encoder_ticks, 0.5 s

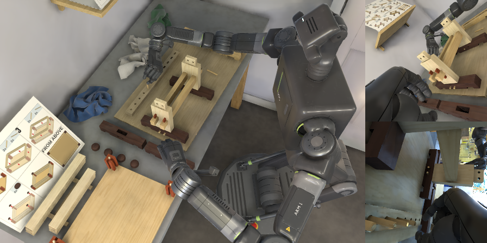R joints 52 36 -19 52 95 -90 -141, 596 -318 90, 63 36 -68, -50 87 0, 10, tips 15 29 125, 15 65 126, 6 43 74, -10 40 66, -21 40 59. L joints 63 58 -60 106 112 -45 -50, 472 131 191, 23 -38 -90, -18 89 -42, 26, tips 15 -27 125, 21 -68 126, 4 -67 125, -12 -68 121, -27 -70 109. Torso joints 291. Base. Camera 412 679 1223, 2 -55 -83, -100 2 -3
2634,2461,1834,2635,3125,1020,438,10,15,29,125,15,65,126,6,43,74,-10,40,66,-21,40,59,2760,2709,1368,3258,3326,1539,1482,26,15,-27,125,21,-68,126,4,-67,125,-12,-68,121,-27,-70,109,291,0,0,2048

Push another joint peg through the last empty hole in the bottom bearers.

2624,2451,1833,2607,3120,1030,405,10,15,29,125,15,65,126,6,44,74,-10,40,66,-21,40,59,2760,2709,1368,3258,3326,1539,1482,26,15,-27,125,21,-68,126,4,-67,125,-12,-67,121,-28,-69,110,291,0,0,2048
